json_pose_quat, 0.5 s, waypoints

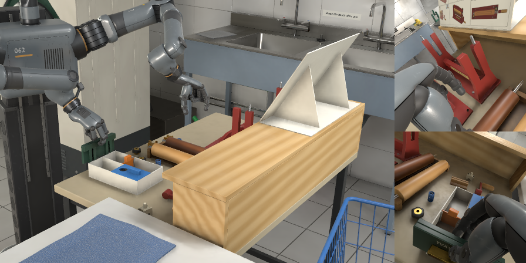R 344 118 117, -12 28 -95, 92 39 0, 12, tips 17 32 123, 25 61 124, 6 61 124, -13 42 56. L 470 434 215, 18 4 -98, -1 -100 -4, 39, tips 17 -8 124, 27 -84 125, 6 -44 74, -13 -40 66. Base. Camera 1942 -502 837, -78 50 -38, 53 85 2
{"right": {"position": [0.344, 0.118, 0.117], "rotation": [0.126, -0.544, -0.825, -0.084], "gripper": 0.012, "thumb": [0.017, 0.032, 0.123], "index": [0.025, 0.061, 0.124], "middle": [0.006, 0.061, 0.124], "ring": [-0.013, 0.042, 0.056]}, "left": {"position": [0.470, 0.434, 0.215], "rotation": [0.020, -0.996, 0.008, -0.089], "gripper": 0.039, "thumb": [0.017, -0.008, 0.124], "index": [0.027, -0.084, 0.125], "middle": [0.006, -0.044, 0.074], "ring": [-0.013, -0.040, 0.066]}, "base": [0.000, 0.000, 0.000]}

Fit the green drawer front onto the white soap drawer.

{"right": {"position": [0.348, 0.120, 0.116], "gripper": 0.000, "thumb": [0.020, 0.054, 0.115], "index": [0.024, 0.049, 0.120], "middle": [0.006, 0.050, 0.120]}, "left": {"thumb": [0.017, -0.009, 0.124]}}
